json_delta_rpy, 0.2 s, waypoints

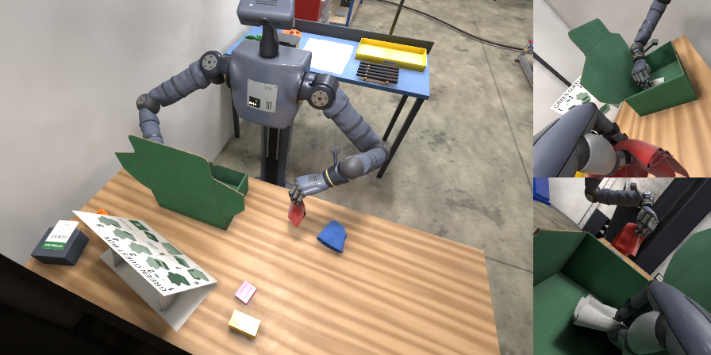R 448 -106 54, 0 45 -89, 1 89 45, 0, tips 16 36 125, 22 52 126, 4 51 126, -12 47 122, -28 49 109. L 408 250 204, 11 -24 -96, -39 88 -26, 1, tips 14 -36 126, 21 -51 126, 4 -53 126, -13 -48 122, -27 -49 110. Base. Camera 970 329 962, -61 -21 -76, -35 93 2

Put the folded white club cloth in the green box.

{"right": {"position": {"x": 0.2, "y": -21.9, "z": -14.5}, "rotation": {"roll": -4.3, "pitch": 0.1, "yaw": 0.0}, "thumb": {"thumb_x": 0.3, "thumb_y": 17.0, "thumb_z": -5.7}, "index": {"index_x": -1.5, "index_y": -10.4, "index_z": -4.1}, "middle": {"middle_x": -0.2, "middle_y": -3.6, "middle_z": -2.5}, "ring": {"ring_x": 0.1, "ring_y": 0.4, "ring_z": 0.3}, "little": {"little_x": 0.1, "little_y": 0.0, "little_z": 0.0}}, "left": {"position": {"x": 0.1, "y": 0.3, "z": -0.2}, "grip": 0.00, "thumb": {"thumb_x": 2.1, "thumb_y": -20.5, "thumb_z": -6.8}, "index": {"index_x": -0.9, "index_y": 10.1, "index_z": -3.7}, "middle": {"middle_x": 0.5, "middle_y": 6.3, "middle_z": -3.0}, "ring": {"ring_x": 0.2, "ring_y": 0.9, "ring_z": -0.5}, "little": {"little_x": 0.1, "little_y": 0.0, "little_z": 0.0}}, "base": {"forward": 0.2, "left": 0.0, "turn_left": 0.0}}
